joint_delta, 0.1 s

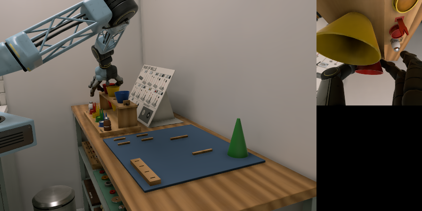R joints 30 62 70 100 -87 31 -59, 857 287 158, 49 43 -76, -69 72 -4, 52, tips 0 -38 176, 30 94 176, 0 37 178, -30 103 174. Torso joints 525. Base. Camera -261 -901 411, 78 59 -22, 60 -80 -4

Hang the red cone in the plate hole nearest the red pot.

R499500495501498497503485t500512497i500500500m500481496r500506496 B500500500
